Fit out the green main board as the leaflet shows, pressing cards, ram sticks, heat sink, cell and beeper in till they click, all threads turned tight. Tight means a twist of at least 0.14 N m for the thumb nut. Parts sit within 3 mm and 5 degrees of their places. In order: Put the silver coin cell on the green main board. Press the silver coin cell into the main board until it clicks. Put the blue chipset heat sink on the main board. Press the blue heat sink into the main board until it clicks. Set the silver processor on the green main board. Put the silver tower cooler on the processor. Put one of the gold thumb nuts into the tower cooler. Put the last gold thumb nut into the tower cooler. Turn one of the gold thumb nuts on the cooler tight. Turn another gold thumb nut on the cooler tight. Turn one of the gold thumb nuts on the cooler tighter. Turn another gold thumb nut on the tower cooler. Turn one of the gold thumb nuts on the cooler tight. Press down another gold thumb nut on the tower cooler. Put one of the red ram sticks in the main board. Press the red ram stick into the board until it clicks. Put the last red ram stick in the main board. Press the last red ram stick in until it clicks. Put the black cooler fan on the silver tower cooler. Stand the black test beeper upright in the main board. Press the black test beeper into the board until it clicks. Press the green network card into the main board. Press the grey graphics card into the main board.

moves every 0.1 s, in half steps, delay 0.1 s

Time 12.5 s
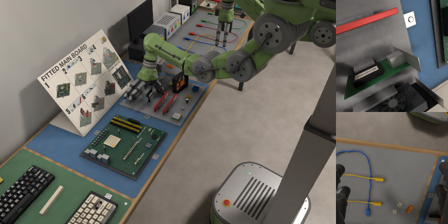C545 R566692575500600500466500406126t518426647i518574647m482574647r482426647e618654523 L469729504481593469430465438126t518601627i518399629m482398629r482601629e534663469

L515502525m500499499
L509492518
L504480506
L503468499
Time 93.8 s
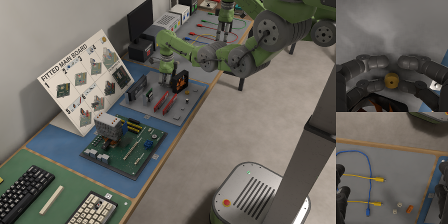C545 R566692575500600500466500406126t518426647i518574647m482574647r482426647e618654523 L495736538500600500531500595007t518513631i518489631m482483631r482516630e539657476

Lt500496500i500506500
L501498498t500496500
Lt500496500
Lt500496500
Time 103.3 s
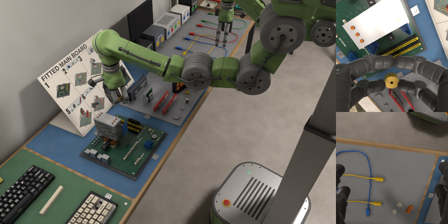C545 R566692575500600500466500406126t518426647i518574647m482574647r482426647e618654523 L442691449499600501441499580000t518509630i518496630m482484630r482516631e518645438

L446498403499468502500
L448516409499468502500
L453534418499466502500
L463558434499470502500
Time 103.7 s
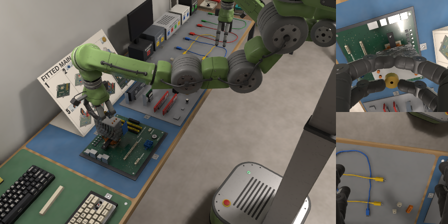C545 R566692575500600500466500406126t518426647i518574647m482574647r482426647e618654523 L431696430499600501423499564000t518509630i518496630m482484630r482516631e509643430

L475576455498474504500
L490588480498482504500
L502590501498490504500
L509580513
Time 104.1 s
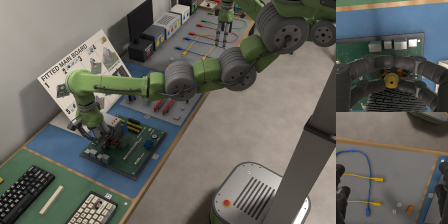C545 R566692575500600500466500406126t518426647i518574647m482574647r482426647e618654523 L428715426499600500416499554000t518509630i518496630m482484630r482516631e507648427

L511566519
L509546513
L506526505
L504508502
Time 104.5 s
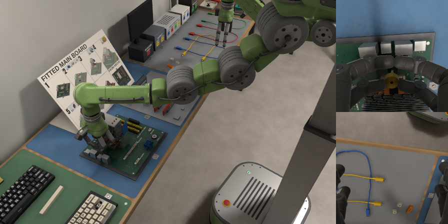C545 R566692575500600500466500406126t518426647i518574647m482574647r482426647e618654523 L429724428498600499416499555000t518509630i518496630m482484630r482516631e507651428

L504500502
hold
hold
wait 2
L505498503
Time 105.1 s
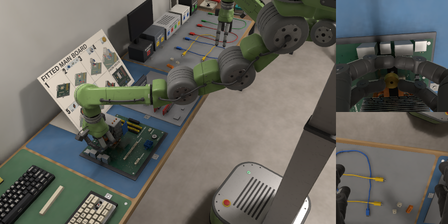C545 R566692575500600500466500406126t518426647i518574647m482574647r482426647e618654523 L429724428498600499416498555000t518509630i518496630m482484630r482516631e508652428

hold
hold
hold
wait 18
L502504501503500499500
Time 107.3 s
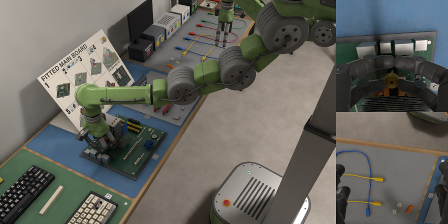C545 R566692575500600500466500406126t518426647i518574647m482574647r482426647e618654523 L430724429498600499416498555000t518509630i518496630m482484630r482516631e508652428

L502512501
L502514501
L502510501
L504506502500500500500
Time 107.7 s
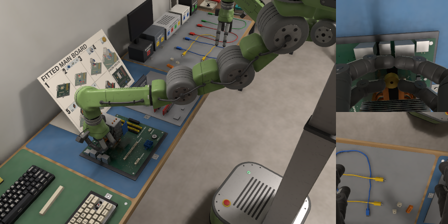C545 R566692575500600500466500406126t518426647i518574647m482574647r482426647e618654523 L429727429498600500416498555000t518509630i518496630m482484630r482516631e507651428

hold
Lm500504499
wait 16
Lt500499500i500501499
Lt500503500i500496500m500502499r500499499
Lt500510501i500487501m500498500r500503500
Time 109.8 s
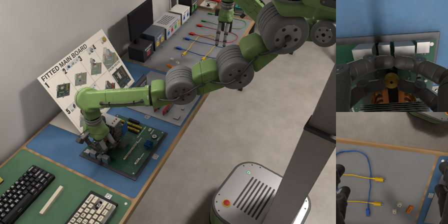C545 R566692575500600500466500406126t518426647i518574647m482574647r482426647e618654523 L429727429499600501416498555000t518509630i518496630m482484630r482516631e507651428

Lt500514502i500482500m500495500r500506500
Lt500511500m500494500
L503496499
Lt500501499i500497500m500498500
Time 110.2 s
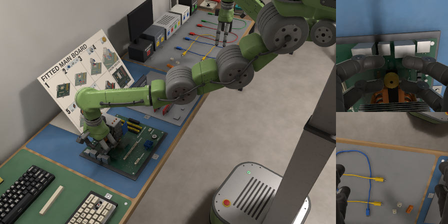C545 R566692575500600500466500406126t518426647i518574647m482574647r482426647e618654523 L429728429499600501416499555027t518522631i518479630m482480630r482521631e507651428

hold
hold
Lt500499500i500501500
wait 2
L503488499
L502474496
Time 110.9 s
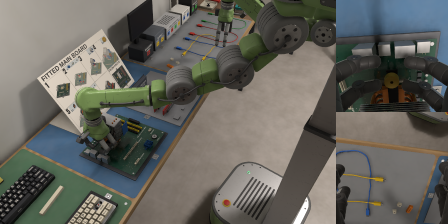C545 R566692575500600500466500406126t518426647i518574647m482574647r482426647e618654523 L429727429499600501416498555027t518522630i518479630m482478630r482522631e507651428

L500452491
L501430485500498500500
L509412482500494500500
L525406485501490498500
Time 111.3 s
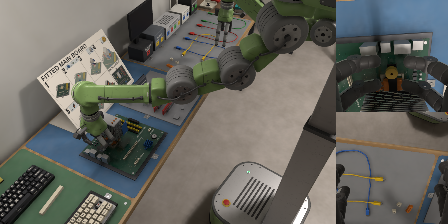C545 R566692575500600500466500406126t518426647i518574647m482574647r482426647e618654523 L429716427498600501416498554027t518522630i518479630m482478630r482522631e508650427

L546408496504480497500
L569418509504470495500
L585438525504462495500
L593456542504458495500
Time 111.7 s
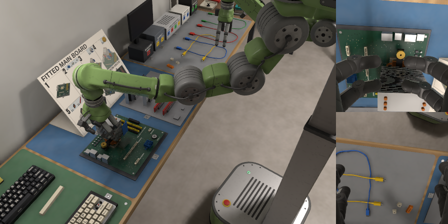C545 R566692575500600500466500406126t518426647i518574647m482574647r482426647e618654523 L440698427498600503408497538027t518522630i518479630m482478630r482522631e519652427

L597476553507458495500
L597490562507460495500
L595504565506460496500
L593512569506460496500
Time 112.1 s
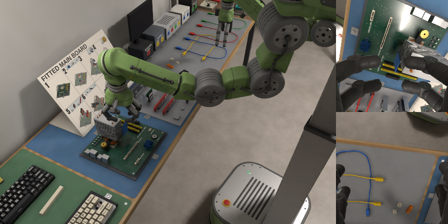C545 R566692575500600500466500406126t518426647i518574647m482574647r482426647e618654523 L460693438498600507400497509027t518522630i518479630m482478630r482522631e536658430

L592520573506462496500
L589526574506462496500
L586530574505462498500
L584534575505464498500
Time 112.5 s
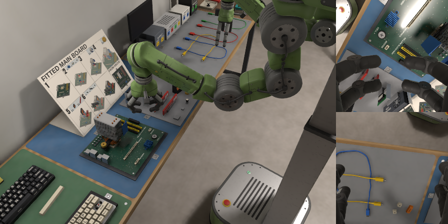C545 R566692575500600500466500406126t518426647i518574647m482574647r482426647e617654523 L478697454496599510402498480027t518522630i518479630m482478630r482522631e552667433

L581538576507464499500
L578540577507464499500i500499500m500499500
L577542579506464501500
L575542580506464501500
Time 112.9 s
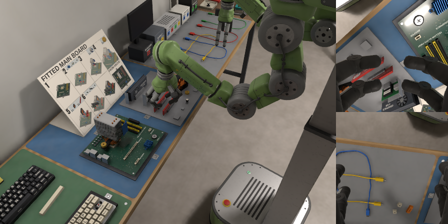C545 R566692575500600500466500406126t518426647i518574647m482574647r482426647e617654523 L495705470492599512411499454027t518522630i518478630m482478630r482522631e564678433

L572544581506464501500
L567546583506462501500
L564546584505462503500
L561548585505462503500
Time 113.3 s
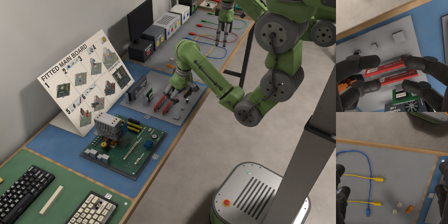C545 R566692575500600500466500406126t518426647i518574647m482574647r482426647e617654523 L509715488487598512427499432028t518522630i518478630m482478630r482522631e569684432

L556548587507462503500
L550550590506462505500t500501500r500501500
L539546585505464504500
L529542578505470503500
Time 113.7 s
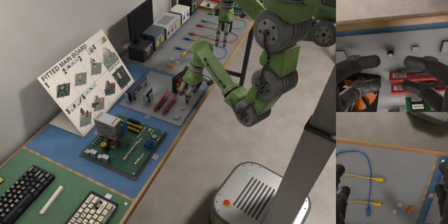C545 R566692575500600500466500406126t518426647i518574647m482574647r482426647e617654523 L521726509479597510452499412029t518522630i518478630m482478630r482522631e569686437

L516530559504482502500
L509518537502490501500
L503508517
hold
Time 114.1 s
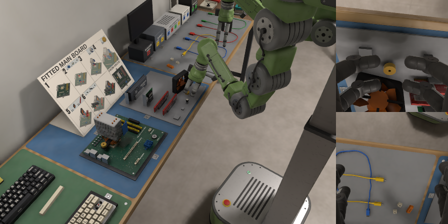C545 R566692575500600500466500406126t518426647i518574647m482574647r482426647e618654523 L523731518478597509461499408029t518523630i518478630m482478630r482522631e567685443

hold
hold
hold
hold
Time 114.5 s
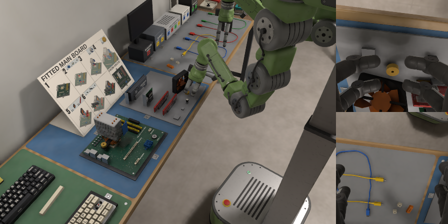C545 R566692575500600500466500406126t518426647i518574647m482574647r482426647e618654523 L523731518478597509461500408029t518523630i518478630m482478630r482522631e567685443

L499500497
L497500496
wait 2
L501500498
hold
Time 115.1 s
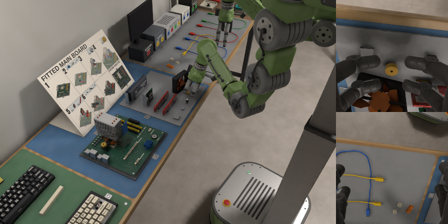C545 R566692575500600500466500406126t518426647i518574647m482574647r482426647e618654523 L523732518478597509461500408029t518523630i518478630m482478630r482522631e567685442

L501506498
L503518499
L503526499
L502526496
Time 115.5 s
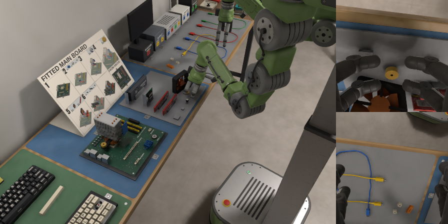C545 R566692575500600500466500406126t518426647i518574647m482574647r482426647e617654523 L523736518478597509461500408029t518523630i518478630m482478630r482522631e567685442

L502520496
hold
hold
Li500498502
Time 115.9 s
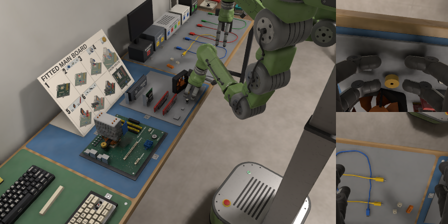C545 R566692575500600500466500406126t518426647i518574647m482574647r482426647e617654523 L523737518478597510461500408028t518523630i518479629m482478630r482522631e567685442

Lt500495500i500503502m500505500r500495500
hold
Li500504501r500495500
Lt500497500i500504501m500505500r500495500
Li500504501m500505500r500495500
